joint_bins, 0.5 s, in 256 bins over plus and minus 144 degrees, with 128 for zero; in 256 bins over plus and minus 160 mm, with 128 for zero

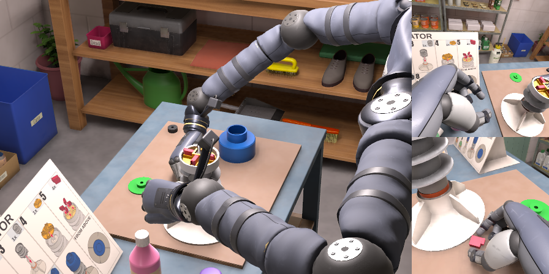R joints 71 23 -119 48 -10 54 120, 542 -91 25, -52 38 -77, 59 81 0, 13, tips 16 27 124, 16 66 125, 7 43 74, -10 40 66, -21 39 60. L joints 70 92 -87 128 87 -21 51, 442 245 261, 3 -71 -70, -100 -5 0, 8, tips 15 -30 124, 16 -64 125, 6 -43 74, -10 -40 66, -22 -39 59. Torso joints 708. Base. Camera 17 1151 1040, 31 -78 -54, -94 -35 -4

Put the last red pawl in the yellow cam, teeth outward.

128 128 128 128 128 128 128 0 128 132 128 128 122 128 128 128 128 128 128 128 128 128 128 128 128 128 128 128 128 128 23 128 128 128 128 128 128 128 128 128 128 128 128 128 128 128 128 128 128 128
